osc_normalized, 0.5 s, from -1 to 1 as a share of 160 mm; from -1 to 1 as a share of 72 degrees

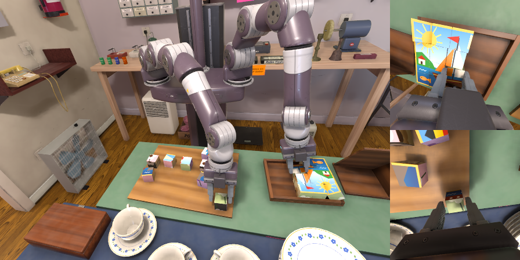R 522 157 812, 17 0 -99, -3 100 0, 49. L 371 410 814, -1 22 -98, 6 -97 -22, 38. Base. Camera 895 201 1357, -78 -22 -59, -20 98 -9

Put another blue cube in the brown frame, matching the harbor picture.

[-0.003, -0.001, 0.068, 0.000, 0.000, 0.000, 1.00, 0.005, 0.003, 0.000, 0.000, 0.000, 0.000, -0.27, 0.000, 0.000, 0.000]
